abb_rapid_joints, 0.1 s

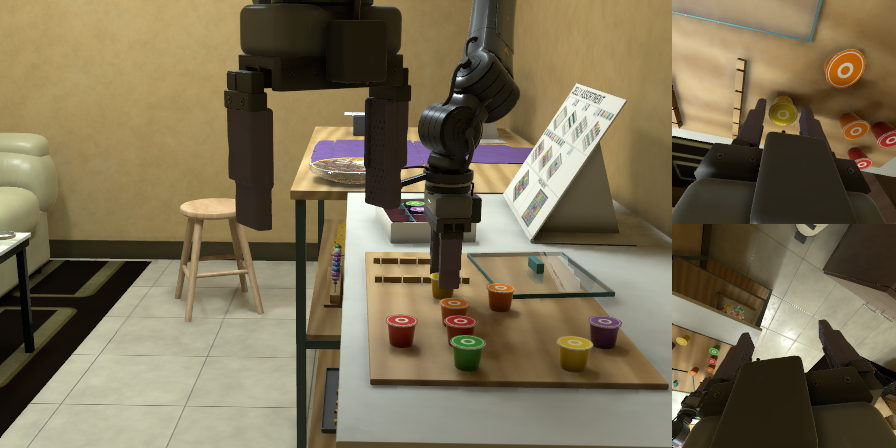R joints 82 24 -107 64 -68 2 131, 578 -213 278, 0 0 -100, 0 -100 0, 94. L joints 6 51 -65 97 -36 -45 158, 209 271 43, 0 0 -100, 85 -53 0, 50. Torso joints 681. Base. Camera 1000 -517 389, -78 58 -24, 60 80 1
T_ROB_R: MoveAbsJ [81.7,24.5,-106.9,64.4,-68.5,1.8,131.3], vmax, fine, tool0;
T_ROB_R: g_MoveTo 94.0;
T_ROB_L: MoveAbsJ [6.3,51.1,-65.4,97.4,-36.3,-44.6,158.4], vmax, fine, tool0;
T_ROB_L: g_MoveTo 49.5;
Set_torso [680.5];
Set_base [0.0,0.0,0.0];

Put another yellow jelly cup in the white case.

T_ROB_L: g_MoveTo 37.5;
Set_base [-0.1,-0.1,0.0];
